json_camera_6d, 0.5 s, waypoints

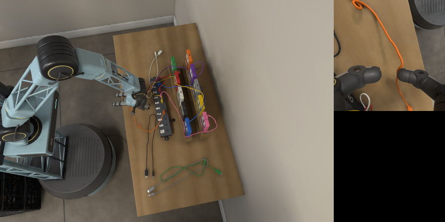R -188 -29 1468, -17 31 94, -96 -27 -8, 24, tips 0 -25 157, 30 124 157, 0 23 160, -30 125 157. Base. Camera 1420, 0 -35 -94
{"arm": {"position": [-0.188, -0.029, 1.468], "rotation": [-0.233, 0.911, -0.341, -0.958, -0.275, -0.080], "gripper": 0.024, "thumb": [0.000, -0.025, 0.157], "index": [0.030, 0.124, 0.157], "middle": [0.000, 0.023, 0.160], "ring": [-0.030, 0.125, 0.157]}, "base": [0.000, 0.000, 0.000]}

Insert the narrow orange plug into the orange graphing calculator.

{"arm": {"position": [-0.188, -0.035, 1.452], "rotation": [-0.233, 0.910, -0.342, -0.958, -0.276, -0.082], "gripper": 0.026, "thumb": [0.000, -0.025, 0.158], "index": [0.030, 0.125, 0.157], "middle": [0.000, 0.023, 0.160], "ring": [-0.030, 0.124, 0.157]}, "base": [0.000, 0.000, 0.001]}
